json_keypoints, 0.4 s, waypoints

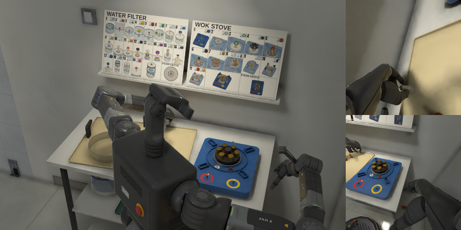R 478 -136 200, -35 36 -86, 83 55 -11, 96, tips 15 -12 123, 21 106 124, 4 106 125, -13 107 122, -28 104 102. L 455 618 33, -2 35 -94, -100 -4 0, 1, tips 15 -36 124, 16 -59 125, 6 -44 68, -9 -40 60, -21 -39 55. Base. Camera -543 -887 1309, 48 68 -56, 82 -57 0
{"right": {"points": [520.5, -178.4, 303.9, 430.0, -167.8, 206.6, 525.9, -103.8, 193.7], "thumb": [15.0, -12.0, 123.1], "index": [21.1, 105.6, 124.2], "middle": [4.0, 106.3, 125.3], "ring": [-12.5, 106.7, 121.6], "little": [-28.1, 104.4, 102.2]}, "left": {"points": [457.3, 576.2, 145.5, 445.1, 617.3, 33.0, 465.8, 618.1, 32.9], "thumb": [15.3, -35.7, 124.0], "index": [16.4, -58.8, 125.3], "middle": [6.2, -43.9, 68.4], "ring": [-9.5, -40.4, 60.5], "little": [-20.5, -39.4, 54.9]}, "base": [0.0, 0.0, 0.000]}

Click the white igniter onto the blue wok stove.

{"right": {"points": [520.4, -178.5, 304.0, 429.9, -167.8, 206.7, 525.8, -103.8, 193.8]}, "left": {"points": [457.0, 574.3, 158.8, 445.4, 615.4, 46.2, 465.4, 615.9, 46.1], "thumb": [17.1, -50.6, 118.7], "index": [18.6, -43.1, 119.5], "middle": [6.3, -44.0, 63.9], "ring": [-10.5, -41.3, 57.2], "little": [-20.9, -40.5, 52.0]}}
